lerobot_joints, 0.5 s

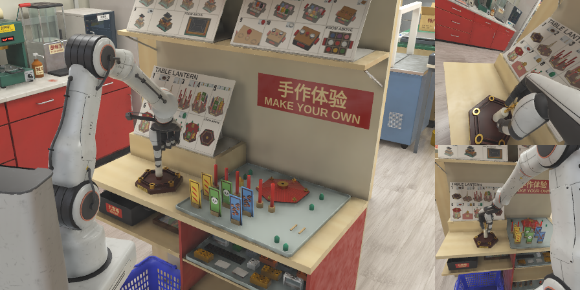R joints 9 17 111 36 29 -67, 660 -6 108, -3 5 -100, 96 28 -1, 23, tips 21 36 177, 21 98 178, 9 61 105, -14 57 94, -30 56 84. Torso joints 536. Base. Camera -814 -572 831, 90 21 -39, 22 -97 0
{"j1.pos": 8.9, "j2.pos": 17.4, "j3.pos": 110.9, "j4.pos": 35.8, "j5.pos": 29.0, "j6.pos": -66.6, "grip.pos": 17, "thumb_x.pos": 21.4, "thumb_y.pos": 35.7, "thumb_z.pos": 176.9, "index_x.pos": 21.4, "index_y.pos": 97.8, "index_z.pos": 178.5, "middle_x.pos": 9.1, "middle_y.pos": 61.4, "middle_z.pos": 105.5, "ring_x.pos": -14.0, "ring_y.pos": 56.7, "ring_z.pos": 93.8, "little_x.pos": -30.0, "little_y.pos": 55.6, "little_z.pos": 84.3, "t1.pos": 536.4, "forward.pos": 0.0, "left.pos": 0.0, "turn_left.pos": 0.0}

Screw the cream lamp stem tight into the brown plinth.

{"j1.pos": 13.8, "j2.pos": 30.2, "j3.pos": 91.9, "j4.pos": 26.0, "j5.pos": 67.6, "j6.pos": -114.6, "grip.pos": 16, "thumb_x.pos": 21.5, "thumb_y.pos": 35.7, "thumb_z.pos": 176.9, "index_x.pos": 21.3, "index_y.pos": 96.9, "index_z.pos": 177.8, "middle_x.pos": 9.1, "middle_y.pos": 61.6, "middle_z.pos": 105.8, "ring_x.pos": -14.0, "ring_y.pos": 56.8, "ring_z.pos": 94.0, "little_x.pos": -29.5, "little_y.pos": 55.6, "little_z.pos": 84.3, "t1.pos": 536.4, "forward.pos": -0.1, "left.pos": -0.1, "turn_left.pos": 0.0}
